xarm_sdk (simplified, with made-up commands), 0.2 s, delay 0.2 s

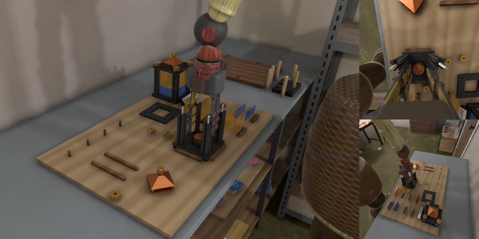R 435 242 76, 1 0 -100, 99 16 1, 45. Camera -21 871 546, 56 -66 -50, -74 -67 5
arm.set_servo_cartesian([435.4, 241.9, 75.7, 179.7, 0.2, 98.9])
arm.set_gripper_position(291)

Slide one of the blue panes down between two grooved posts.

arm.set_servo_cartesian([436.0, 227.4, 164.8, 180.0, 0.1, 98.9])
arm.set_gripper_position(111)
